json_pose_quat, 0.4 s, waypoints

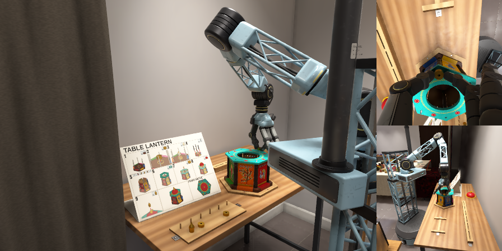R 604 3 981, 0 1 -100, -97 -24 0, 20, tips 0 -23 175, 30 107 171, 0 20 178, -30 103 173. Base. Camera -551 699 1377, 94 -26 -21, -27 -96 -2
{"arm": {"position": [0.604, 0.003, 0.981], "rotation": [0.003, -0.788, 0.615, 0.001], "gripper": 0.020, "thumb": [0.000, -0.023, 0.175], "index": [0.030, 0.107, 0.171], "middle": [0.000, 0.020, 0.178], "ring": [-0.030, 0.103, 0.173]}, "base": [0.000, 0.000, 0.000]}

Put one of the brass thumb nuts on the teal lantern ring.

{"arm": {"position": [0.604, 0.003, 0.983], "rotation": [0.002, -0.952, 0.305, 0.002], "gripper": 0.024, "thumb": [0.000, -0.026, 0.176], "index": [0.030, 0.108, 0.171], "middle": [0.000, 0.024, 0.178], "ring": [-0.030, 0.104, 0.173]}}
